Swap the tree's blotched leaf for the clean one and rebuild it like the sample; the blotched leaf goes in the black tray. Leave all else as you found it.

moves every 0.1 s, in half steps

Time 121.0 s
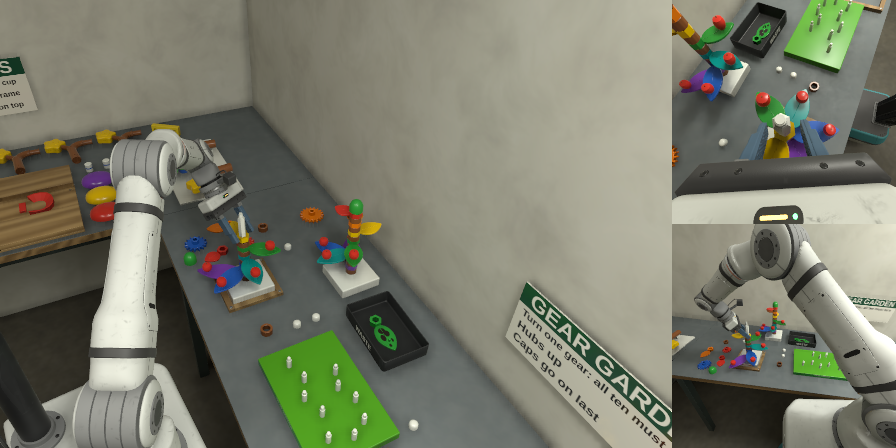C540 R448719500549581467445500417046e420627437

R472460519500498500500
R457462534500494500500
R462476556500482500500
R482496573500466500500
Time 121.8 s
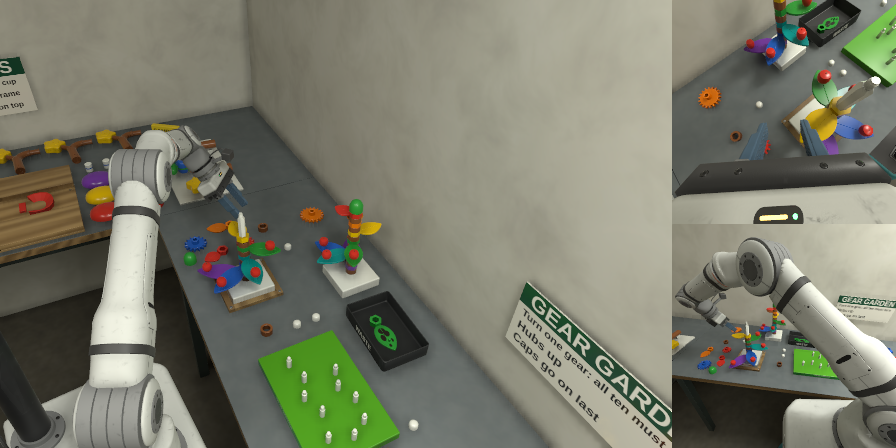C540 R445718527558581494491499400046e415636443

R527574608502424499500
R522578602502428499500
R521586595502432499500
R520590589503436501500
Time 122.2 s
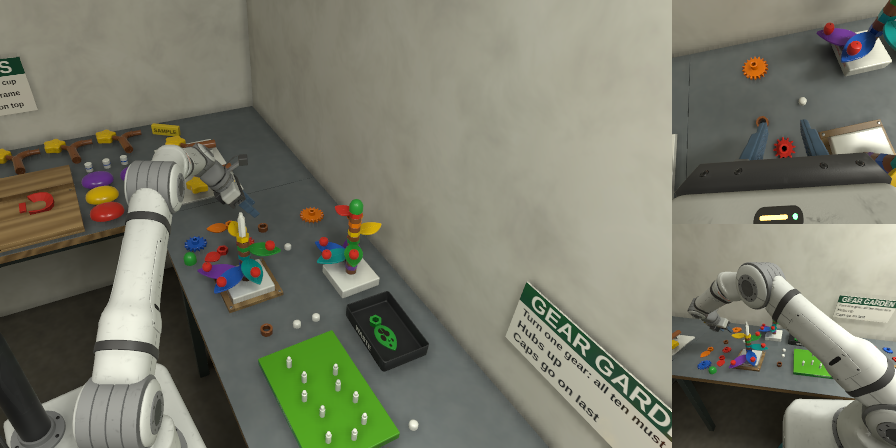C540 R449731545556581519534499406046e419647449

R516588582501442502500
R515580571501450502500
R509562547503466501500
R505542522
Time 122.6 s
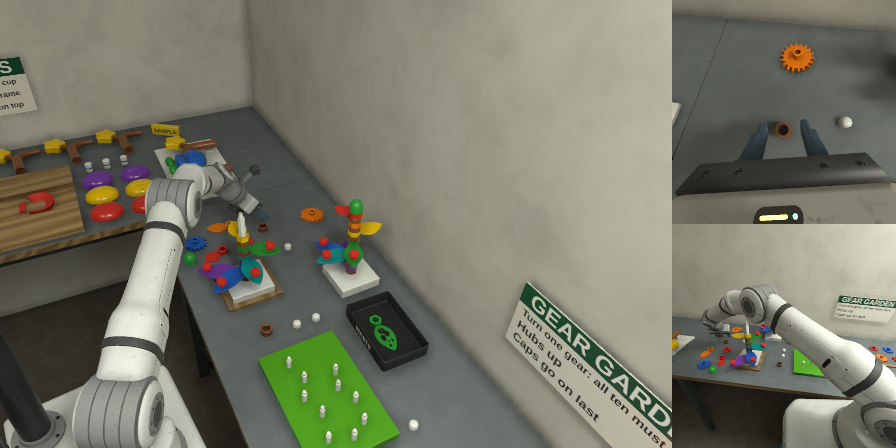C540 R452750562543581539568500426046e424660455

R500522504502494499500
R501512502
hold
hold
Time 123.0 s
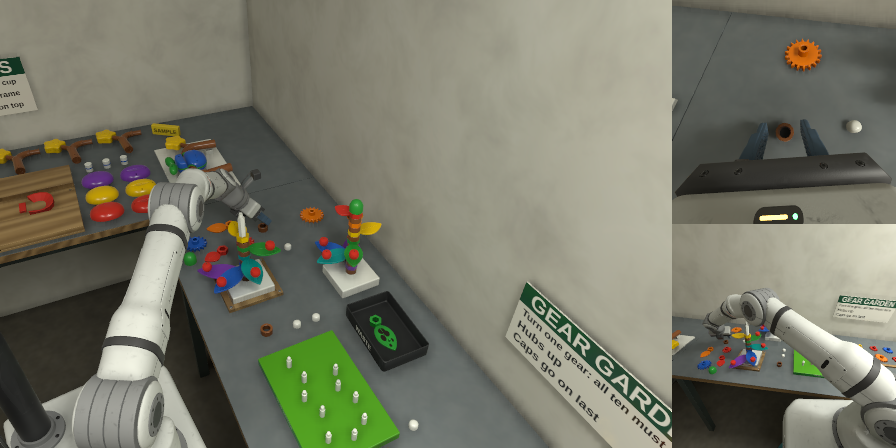C540 R452753562543581541570500428046e424662455

hold
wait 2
R498514501
R497528499
R499536498
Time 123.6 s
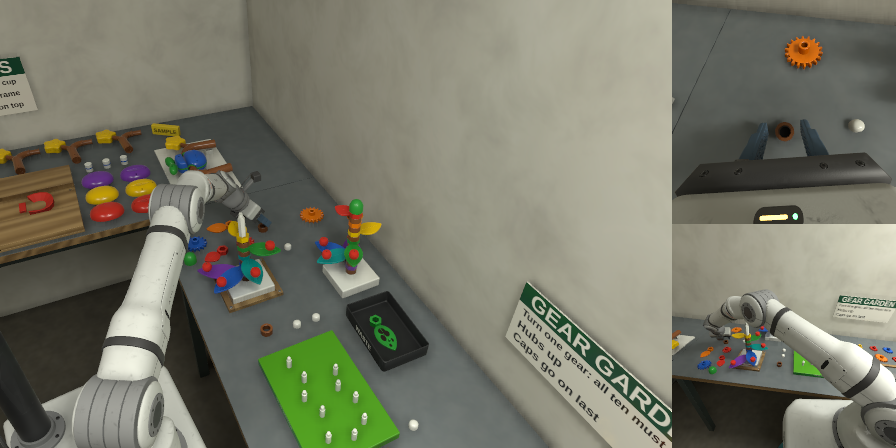C540 R452755562542581541570500428046e424664456

R500530500
R500520500
R500512500
R500504500
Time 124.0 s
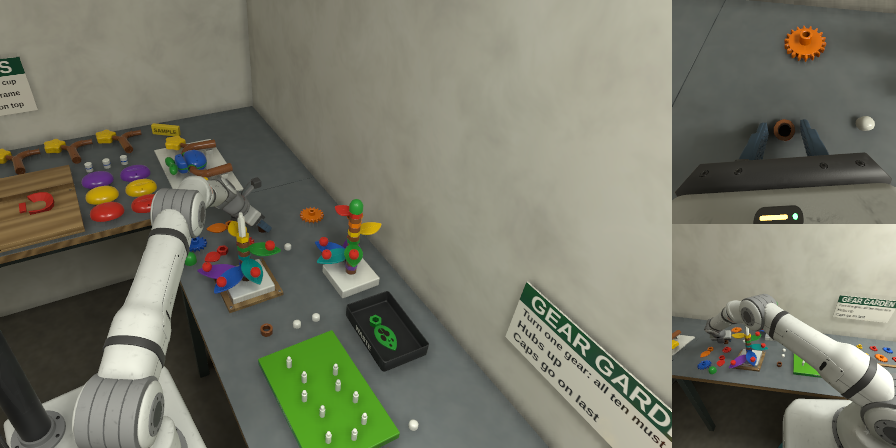C540 R452760562542581541570500428046e424667457

hold
hold
R500500500500500500460
R500498500500500500460
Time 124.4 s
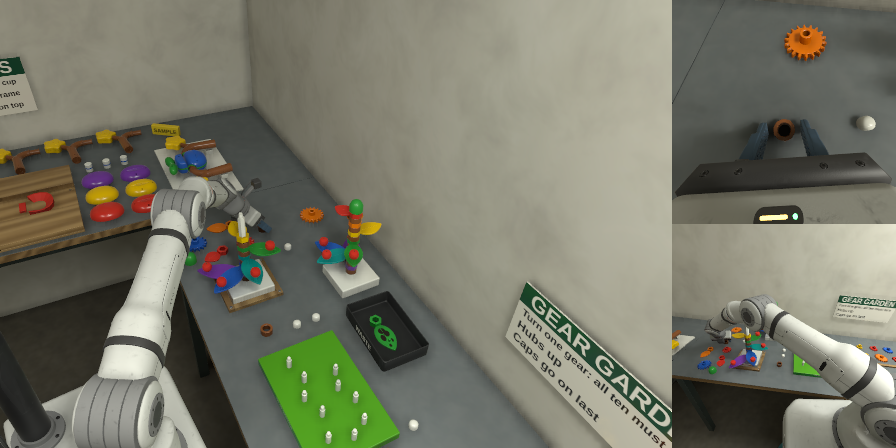C540 R452760562542581541570500428046e424667457

R500498500500500500460
R500498500500500500461
hold
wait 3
R499484498
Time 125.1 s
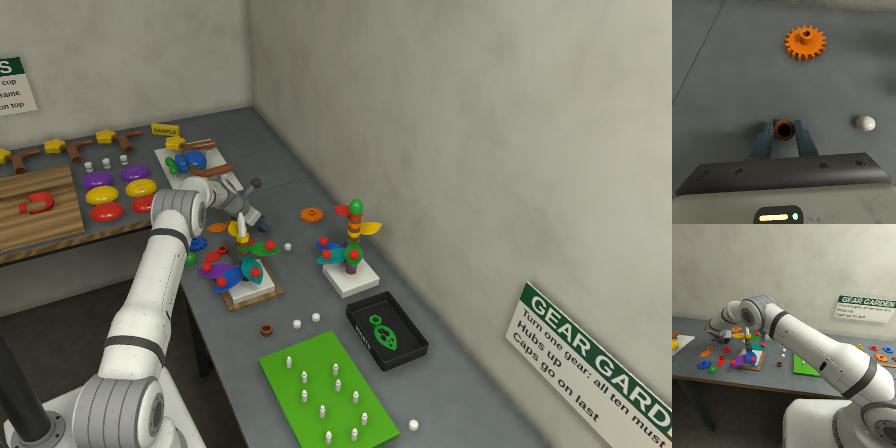C540 R452760562542581541570500428030e424667457

R500464496
R499434485500502500500
R499416471500504500500
R496402450500508500500
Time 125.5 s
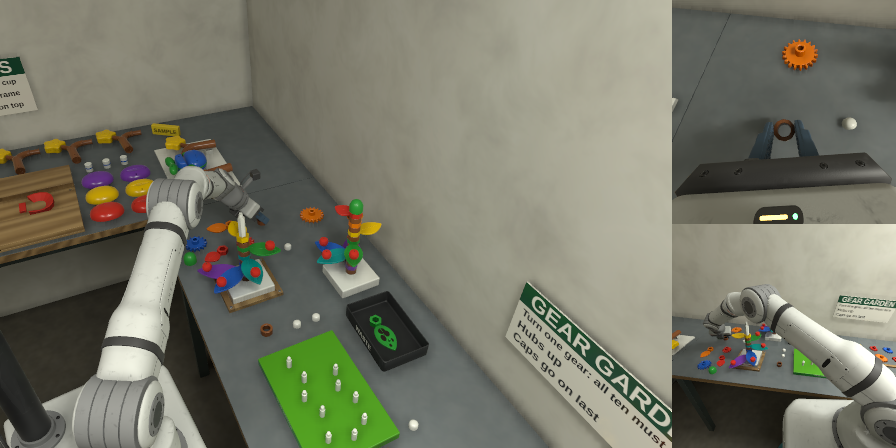C540 R452749560543581541569500427030e424657454

R495400430498510501500
R494398420498510501500
R497400416498512501500
R497400416500512500500
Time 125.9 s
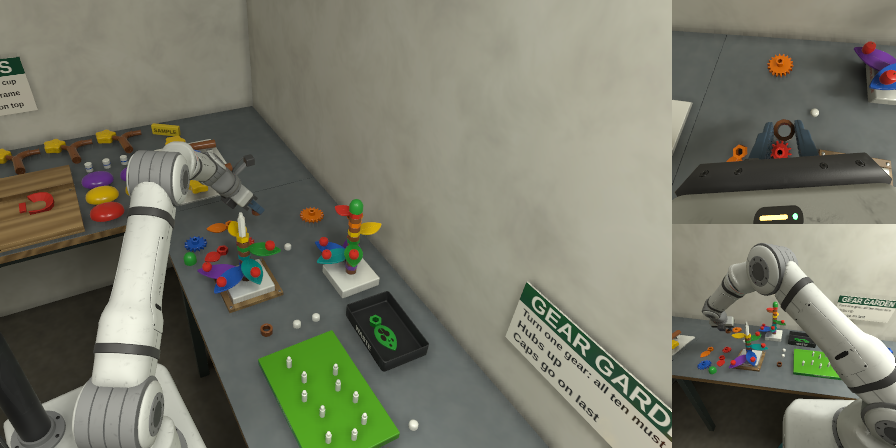C540 R451729545545581538564500423030e423634442

R497400416500512500500
R495400417498512501500
R496402414498512501500
R495406412498514501500
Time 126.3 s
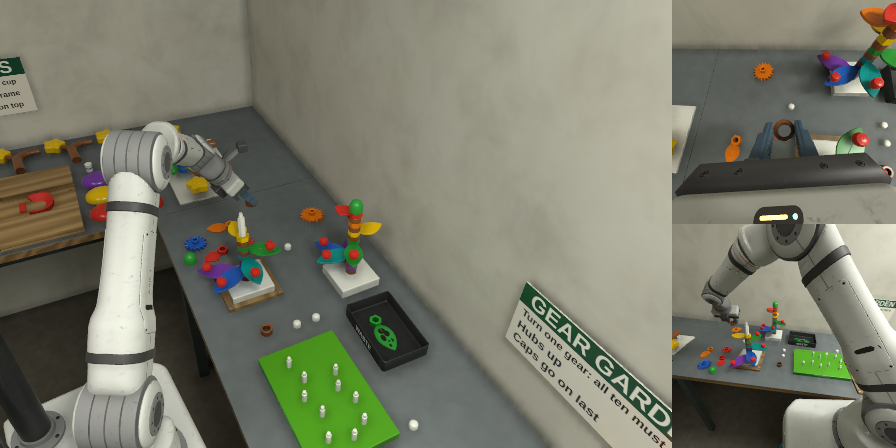C540 R450709529548581534558501418030e421616426

R494412406500514500500
R494434397497514499500
R494458395497514499500
R496482419498512501500
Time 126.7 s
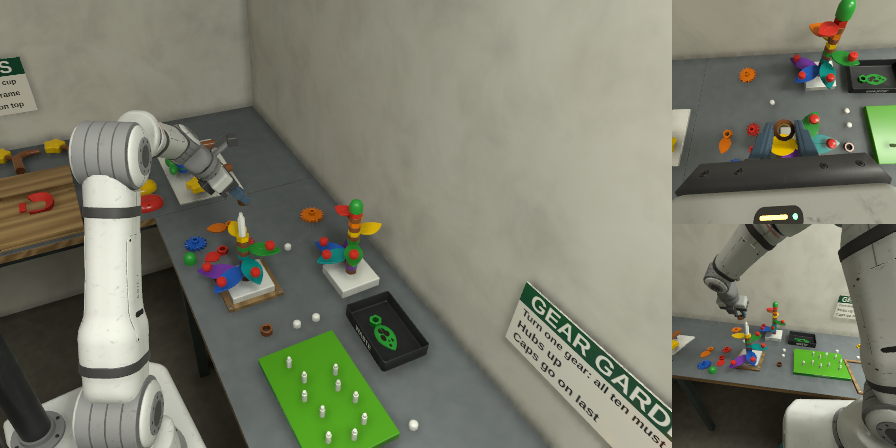C540 R449695509551581530550500413030e420603409

R496494450500510500500
R499502476
R500502487
hold
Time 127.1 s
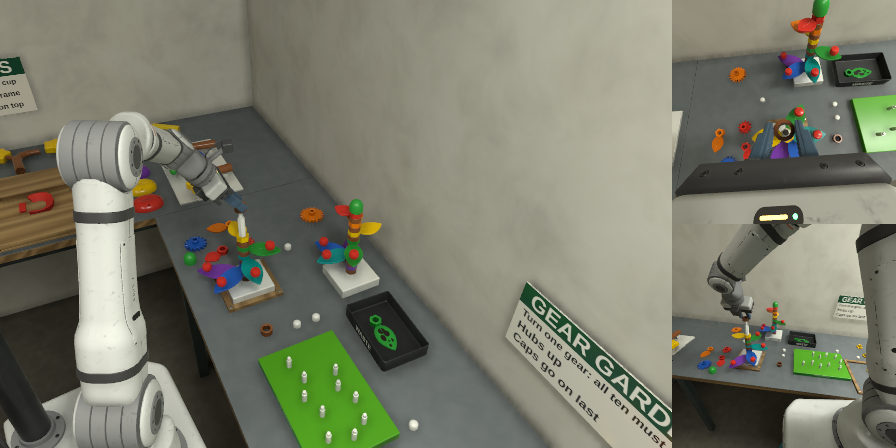C540 R448694502552581527546500411030e420601404

hold
hold
hold
hold
R498510501
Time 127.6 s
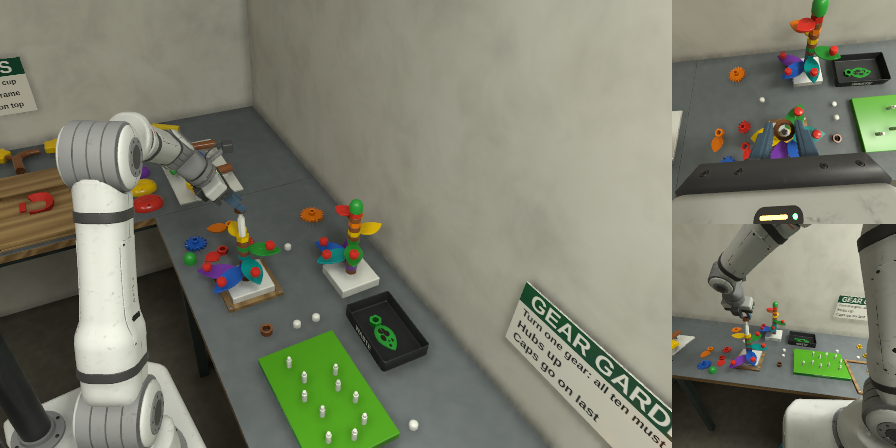C540 R448694501552581527546500411030e420601403

R498522501
R498532501
R500536500
R500540500
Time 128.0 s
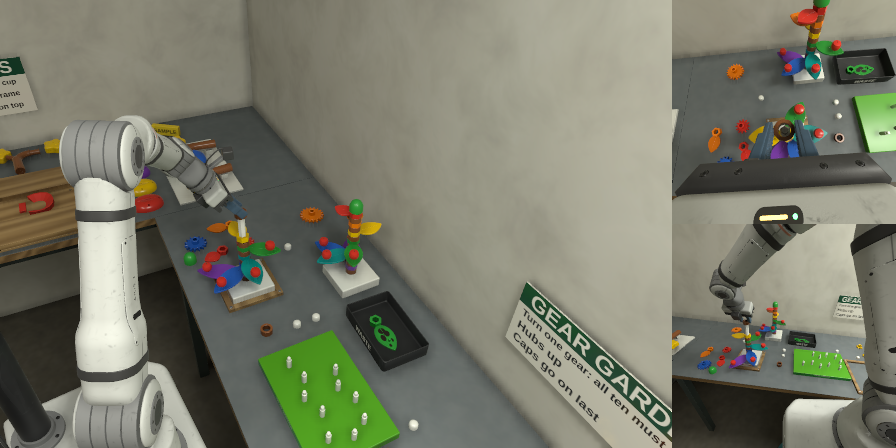C540 R448699502552581527546500411030e420602406

R500546500
R500558500
R500568500
R500556500
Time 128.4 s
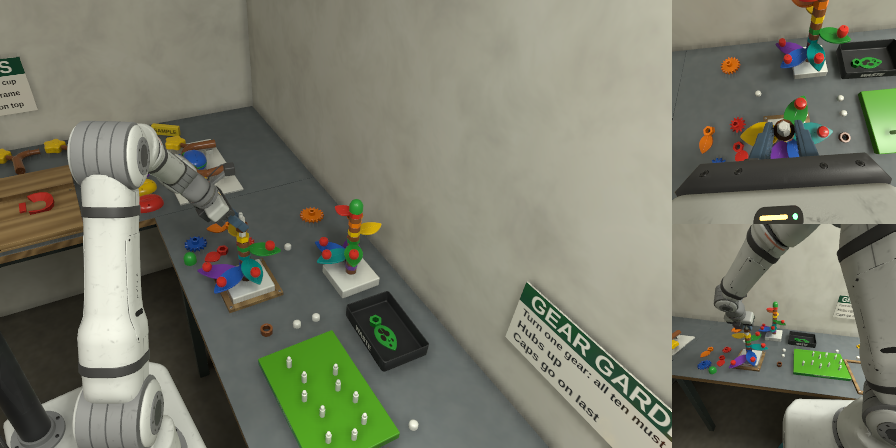C540 R448709501552581527546500411030e419605412

R500534500
R500512500
R500506500498500501516
R500506500
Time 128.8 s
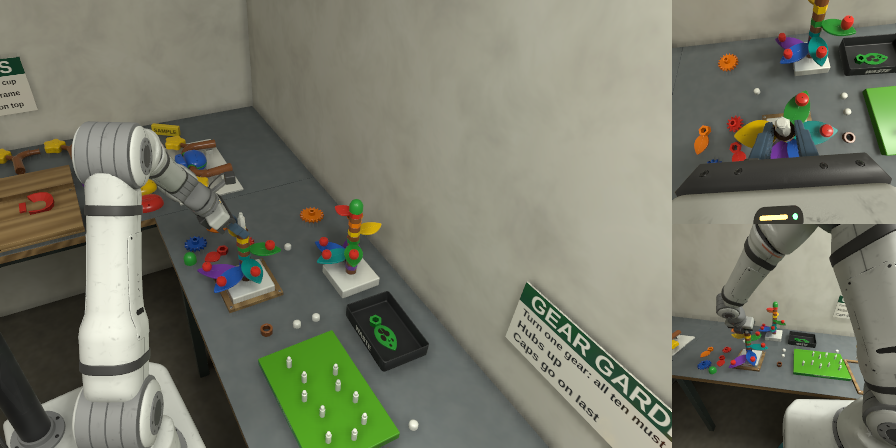C540 R448715502553580528546500411030e419607414

hold
hold
hold
hold
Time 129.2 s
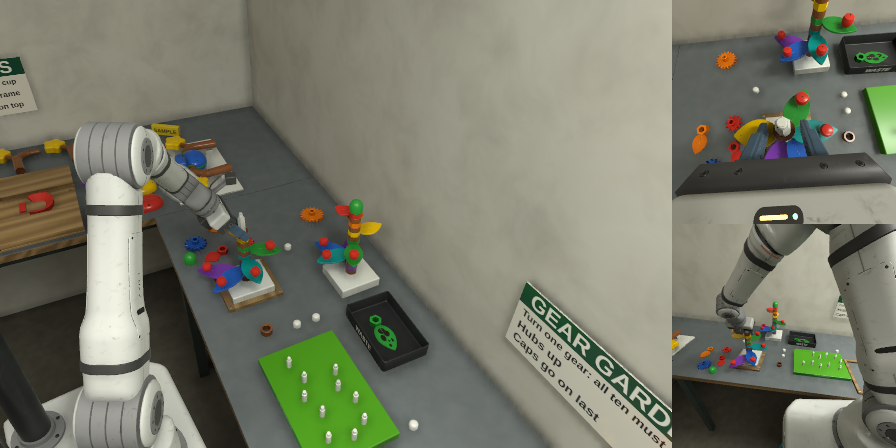C540 R448716502552581527546499411046e419607415

hold
hold
R496486497
R488472495
R468460485
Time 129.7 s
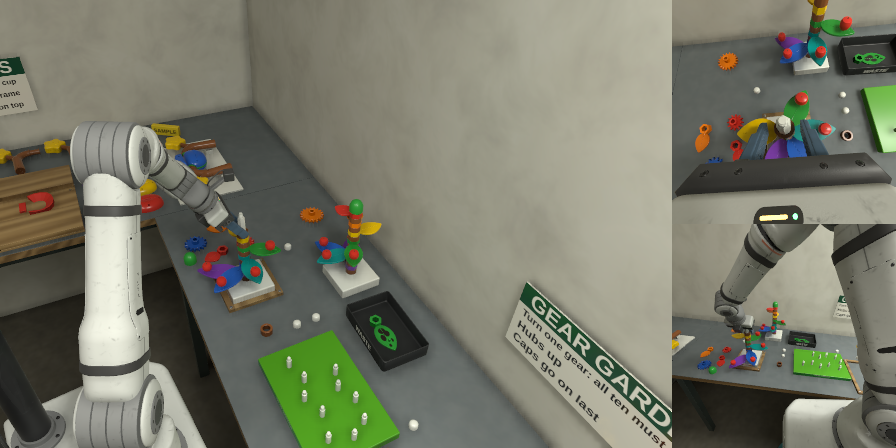C540 R447712501552581527546500411046e419606413

R450458481
R446466501500496500500
R459480533500494500500
R471506574500490500500
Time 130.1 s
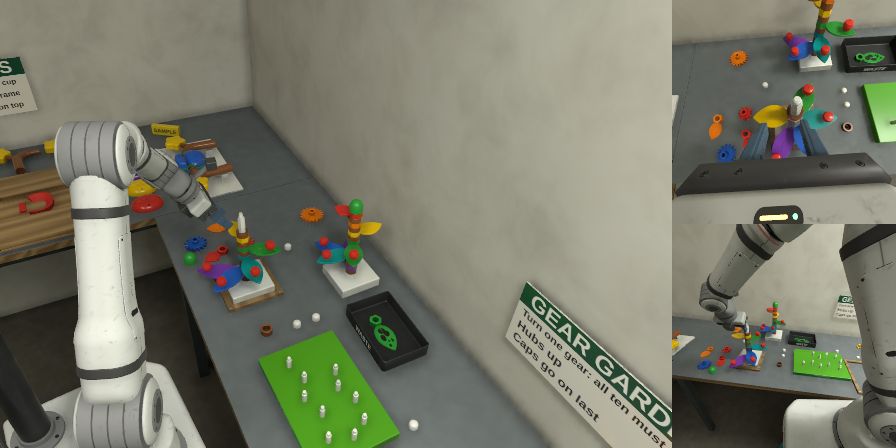C540 R438706502552581528548500412046e415604410

R479526602500488500500
R480548612500486500500
R482562609500486500500
R482574604503486501500
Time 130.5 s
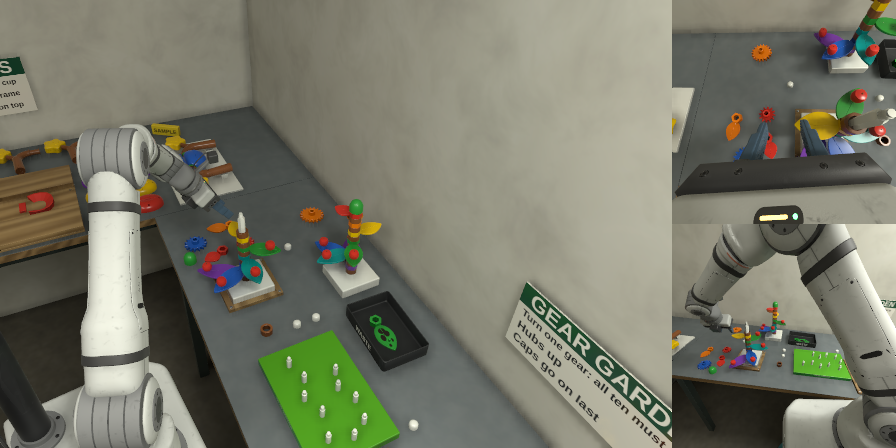C540 R433717525549581532556499417046e413616425

R483578601503488501500
R484582599502488499500
R484582599500486500500
R482582600500486500500
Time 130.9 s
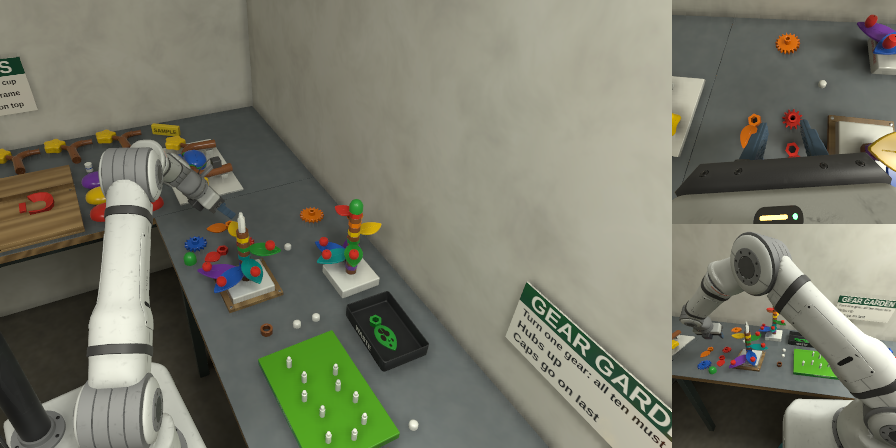C540 R430733545546581536563499423046e412634442

R484580599503488501500
R484580594503488501500
R487574583503488501500
R493558556
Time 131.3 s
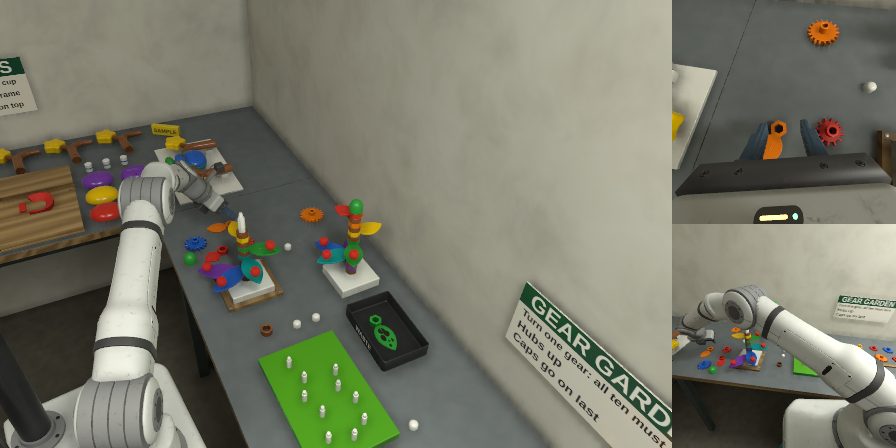C540 R427747561543581540568500427046e411658454

R496538527502496499500
R498520510
R499510503
R501506502
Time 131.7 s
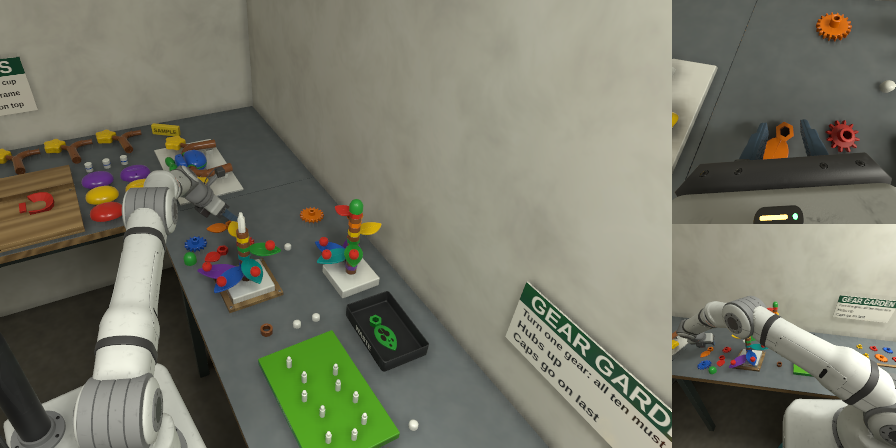C540 R426753564542581541570500428046e410665456

hold
R500500500
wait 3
R500514500
R500528500
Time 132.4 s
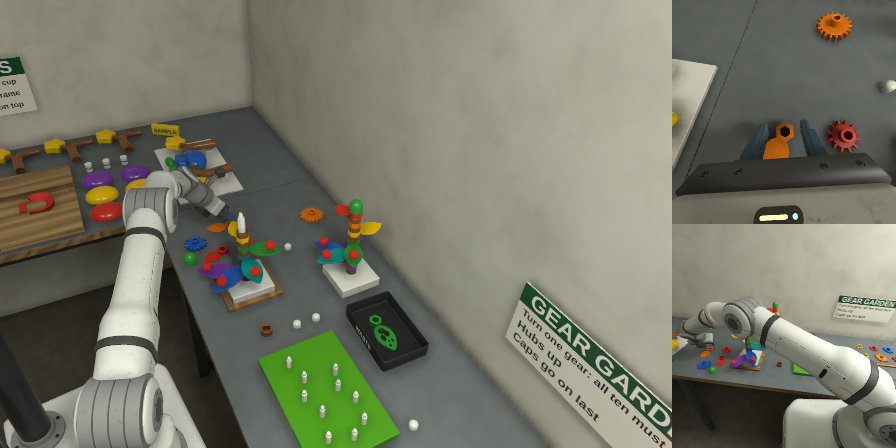C540 R426754564542581541570500428046e410666456

R500534500
R500528500
R500520500
R498512501
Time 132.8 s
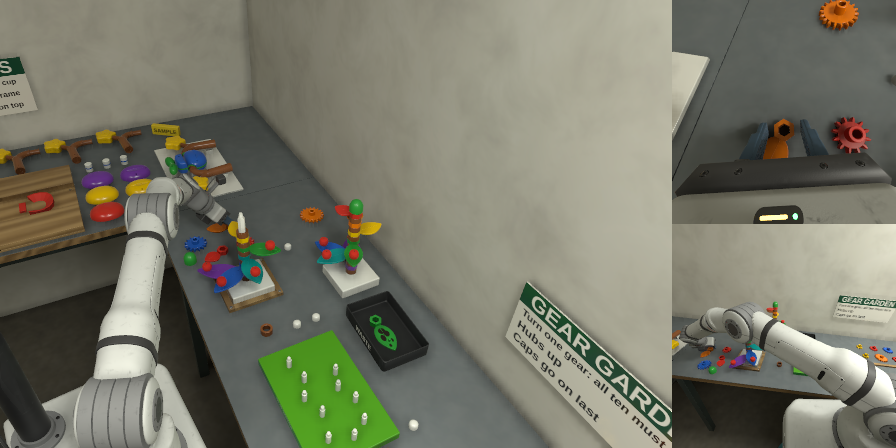C540 R426760564542581541570500428046e410670457

R500506500
R499502498
R499500498500500500460
R500500500500500500460
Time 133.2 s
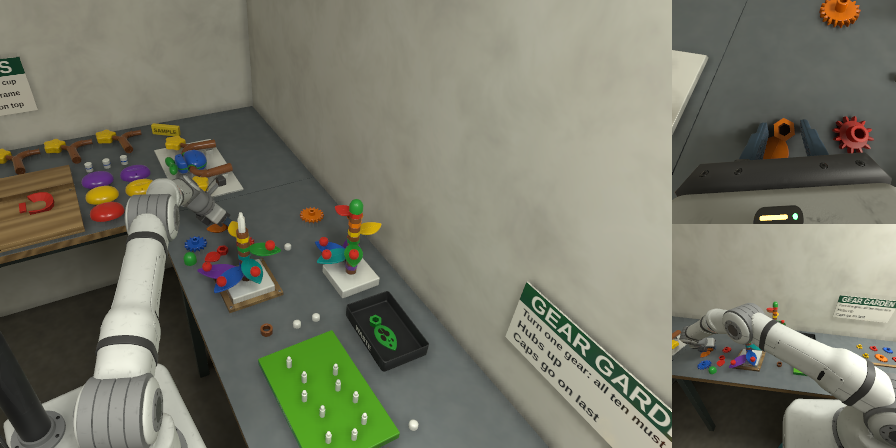C540 R426761564542581541570500428046e410671457

R500500500500500500460
R500500500500500500460
R500498500500500500465
hold
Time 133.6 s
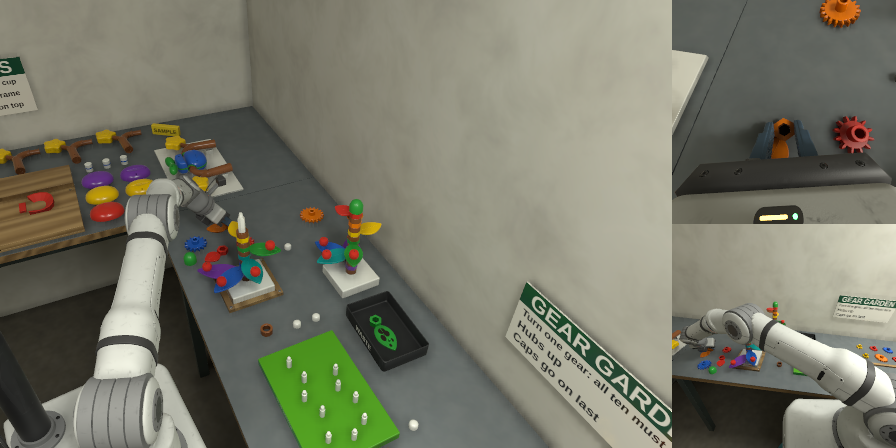C540 R426761564542581541570500428029e410671457

hold
hold
R499484498
R502464495500502500500
R508434476500504500500
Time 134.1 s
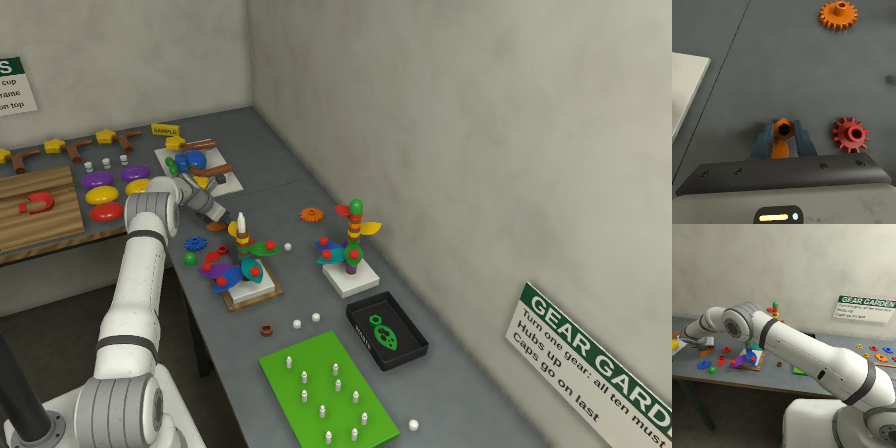C540 R426759564542581541570500428028e410668457

R516416453500506500500
R524402433500508500500
R527398423498510501500
R530398419498512501500
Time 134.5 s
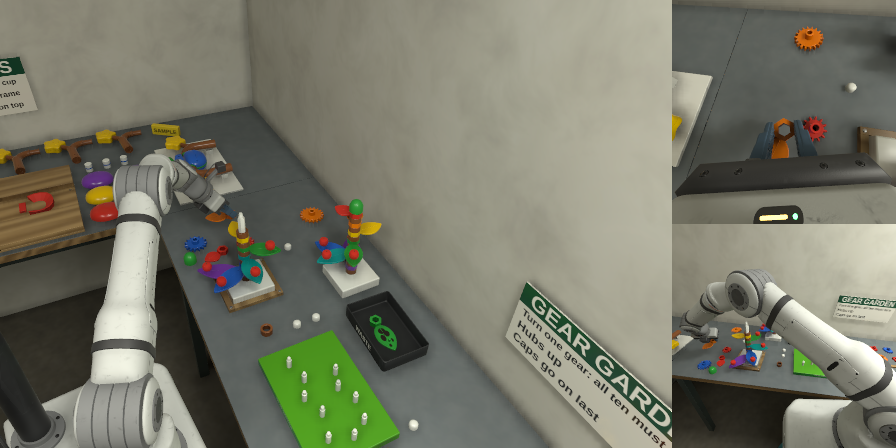C540 R430739553544581539566500425028e412645448

R529398417498512501500
R529398417500512500500
R528398420499512498500
R528398420497512499500
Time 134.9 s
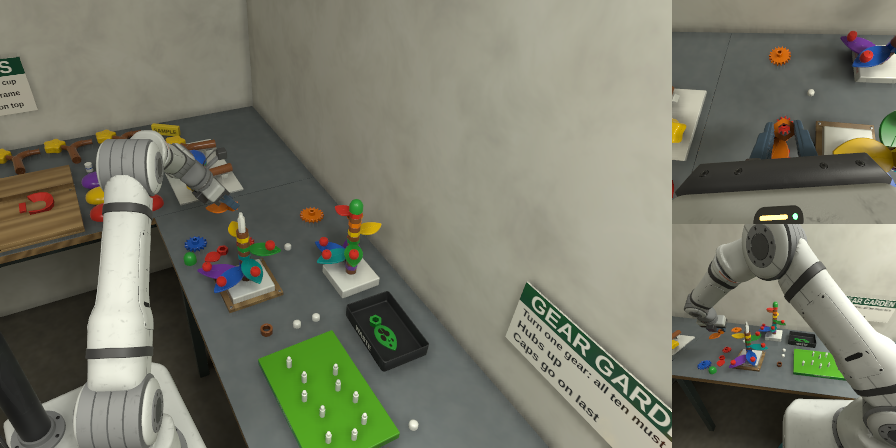C540 R436719536547581536560501420028e415624434

R528400420498512501500
R530404414498512501500
R532414406500512500500
R536436400500514500500
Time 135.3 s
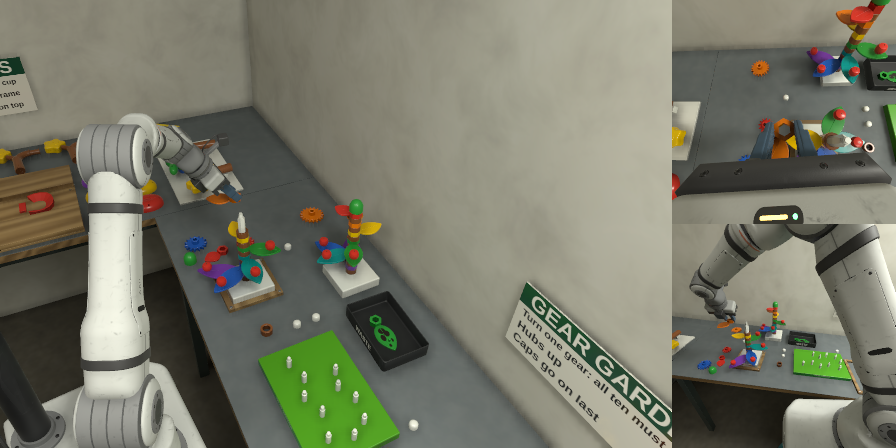C540 R441702522549581532554500416028e418609417

R536460397497514499500
R528482420497512499500
R517494450
R509500477500504500500
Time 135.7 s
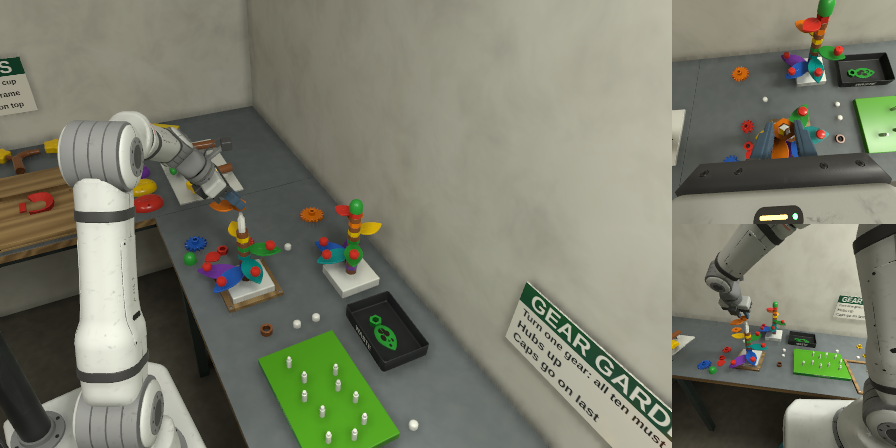C540 R448694503552581528547500412028e419601405

R505500488
R502500495
hold
hold
R500500500
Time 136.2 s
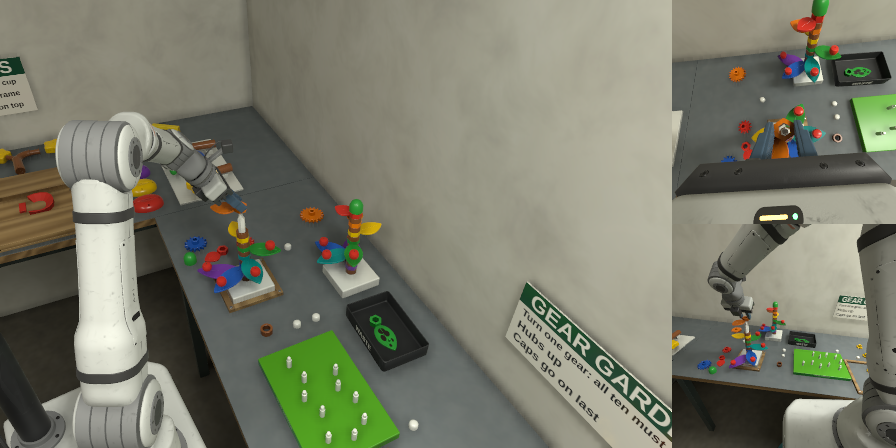C540 R448694501552581527546500411028e420601403

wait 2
R500510500
R500520500
R500530500
R500532500
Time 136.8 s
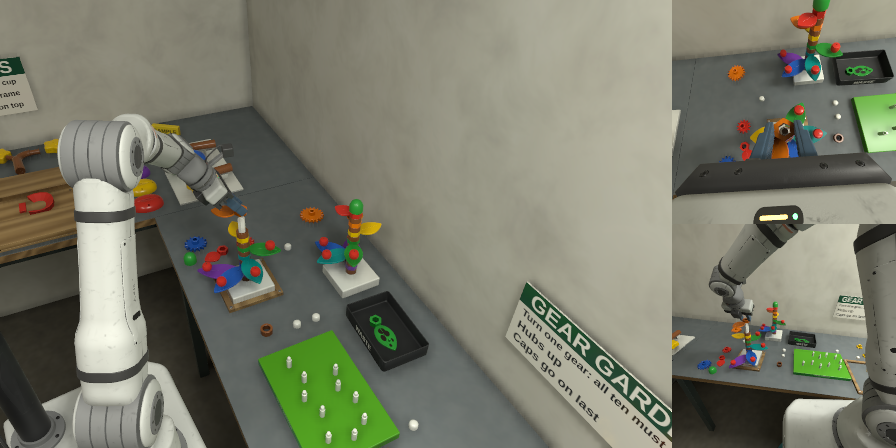C540 R448698502552581527546500411028e420601405

R500534500
R500536500
R500546500
R500552500
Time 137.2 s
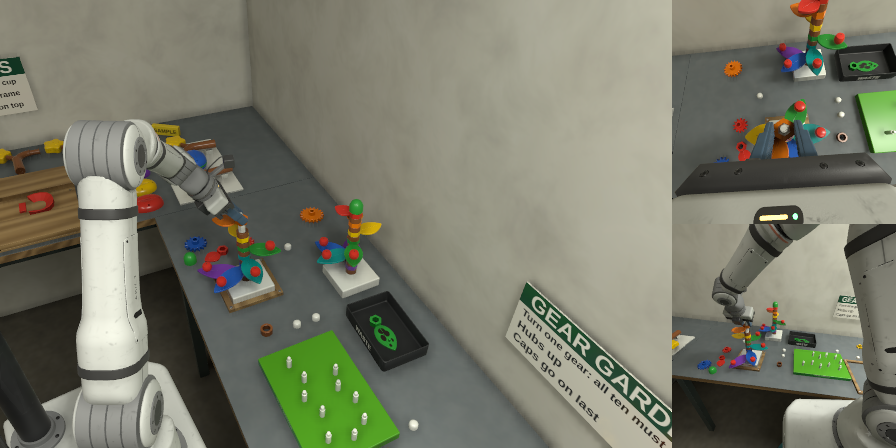C540 R448705501552581527546500411028e420603409

R500544500
R501528502
hold
R500506500500500500518
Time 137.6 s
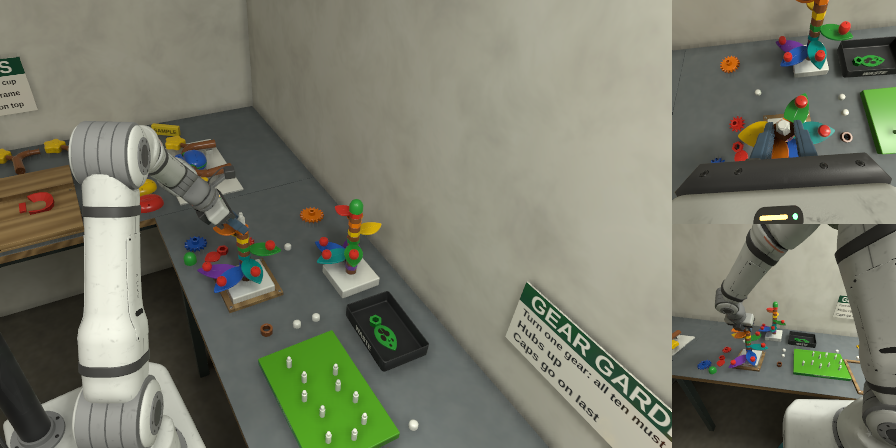C540 R448711501552581528546501411028e419605412

hold
hold
R501504502498500501500
hold
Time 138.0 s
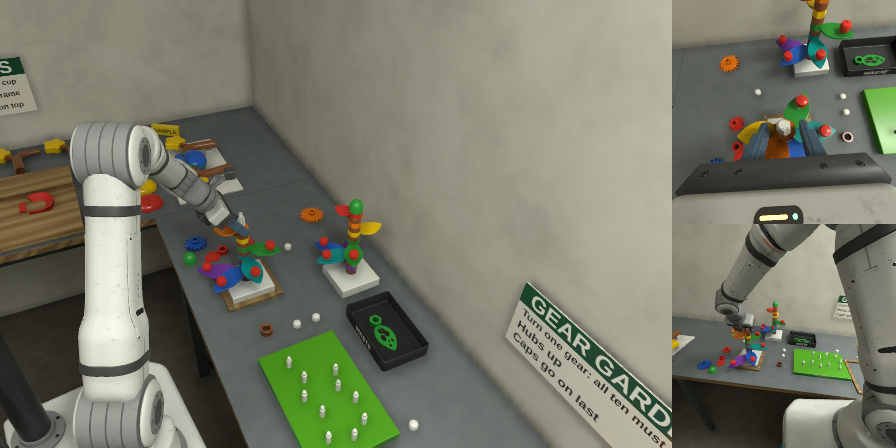C540 R448712502552581527546500411043e419606412

hold
hold
hold
R496486497
R490472494
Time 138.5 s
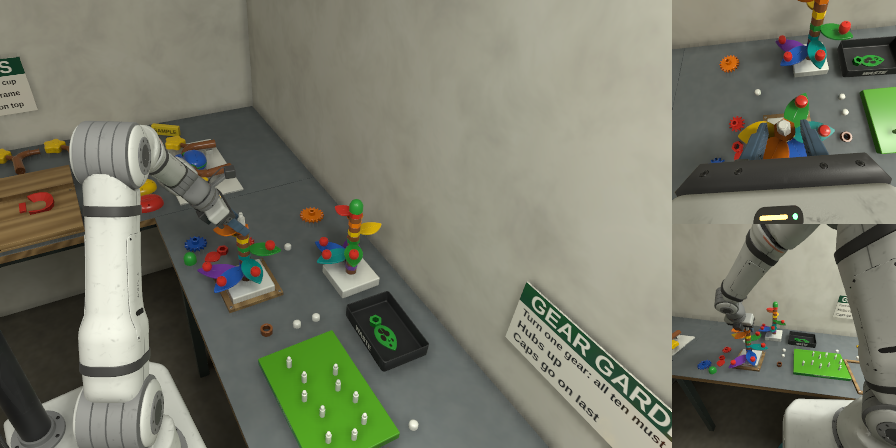C540 R448710501552581527546500411046e419605412

R471462484
R457464470
R464480458500504500500
R487504450500506500500
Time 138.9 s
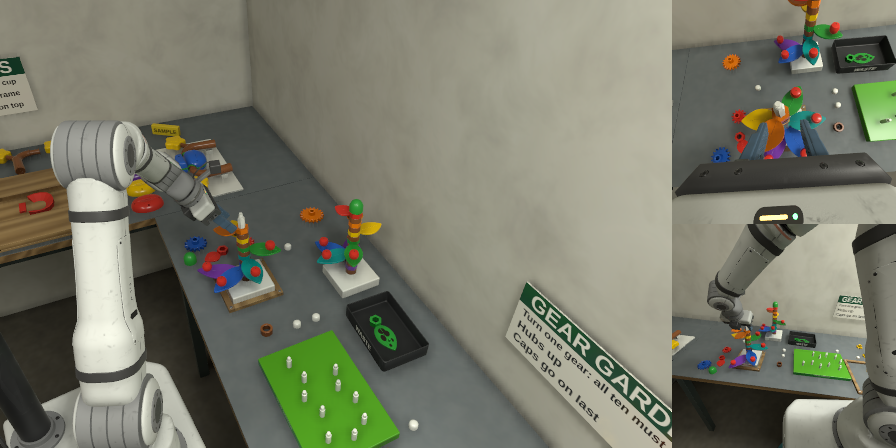C540 R441705495553581527545500411046e417602405

R521536441500510500500
R546556433500512500500
R559570424498514501500
R560574421498514501500
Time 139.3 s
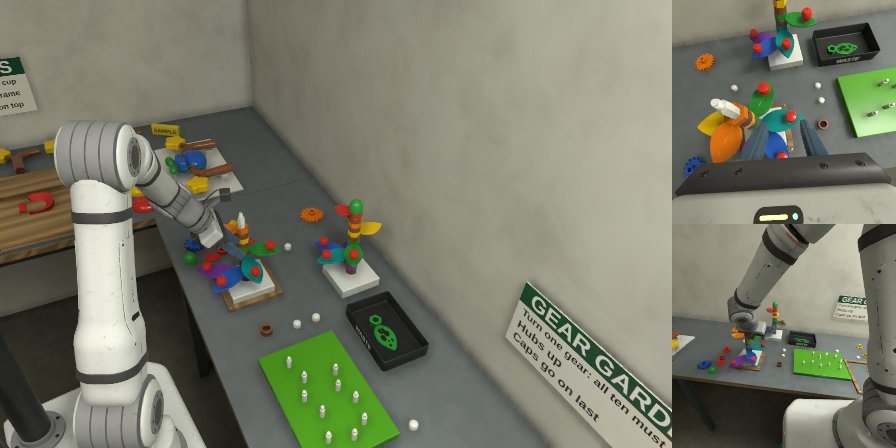C540 R450716481554581522537500407046e419601403

R558578422500514500500
R556582426500514500500
R552590435500514500500
R544598445500512500500
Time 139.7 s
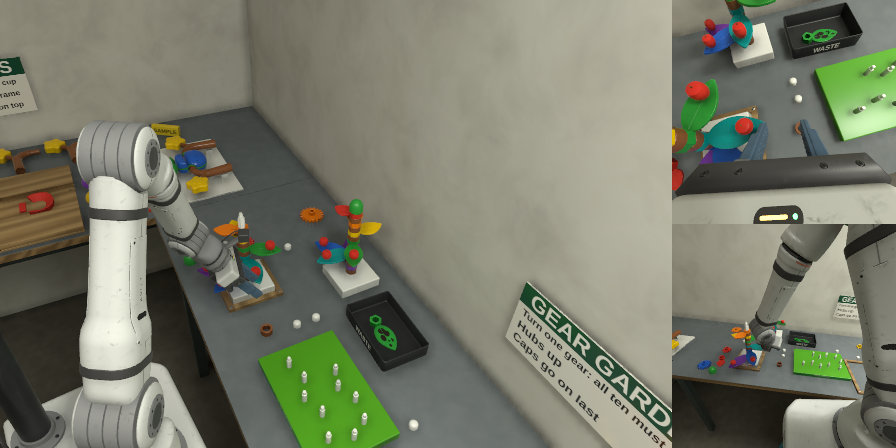C540 R461734467556581517528500404046e424604409

R537600454500508500500
R529594460500506500500
R518570475500504500500
R508544489
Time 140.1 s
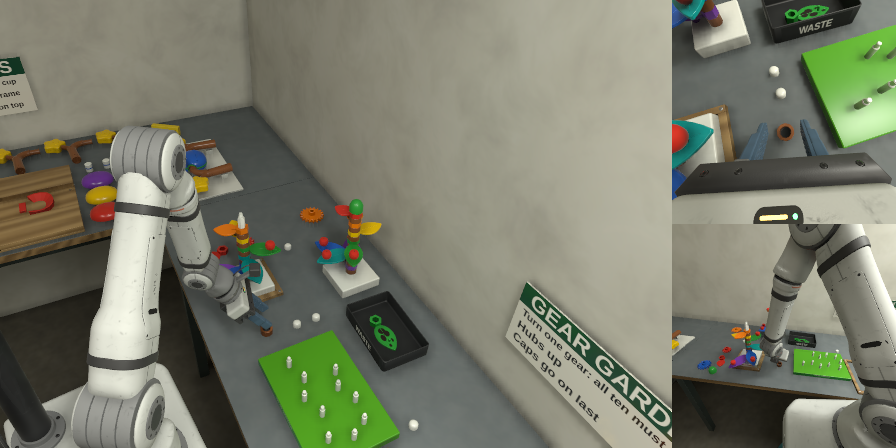C540 R466750460557581515525500403046e429613422

R501522497500502500500
R500510500
R500504500
hold
hold
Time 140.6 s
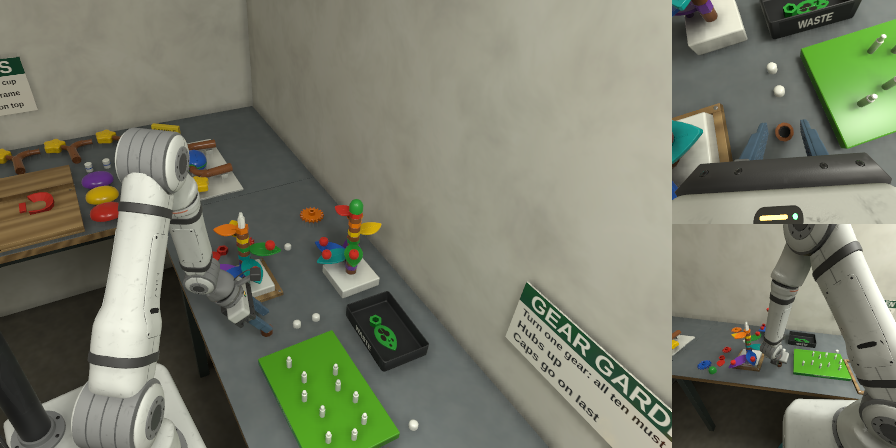C540 R466753460557581514524500403046e429615425

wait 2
R500514500
R500528500
R500534500
R500530500
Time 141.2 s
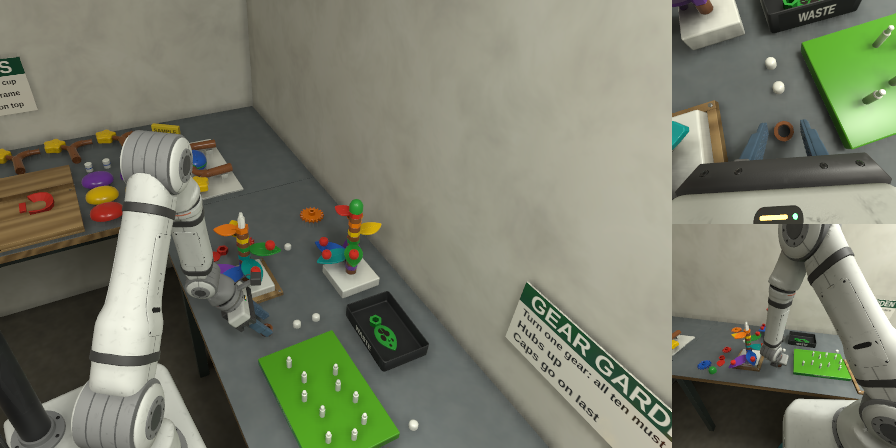C540 R466757460557581514524500403046e430619428

R500520500
R500512500
hold
hold
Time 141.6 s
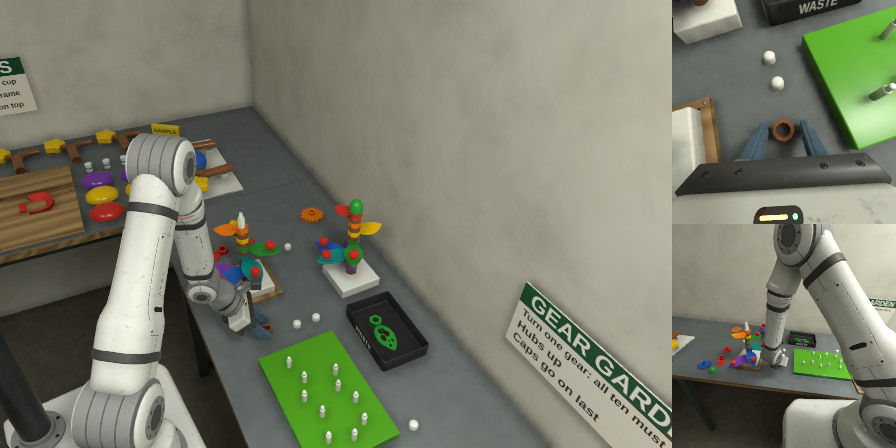C540 R466760460557581514524500403046e430621431

R500500500
R500500500500500500460
R500500500500500500460
R500500500500500500460
R500500500500500500466
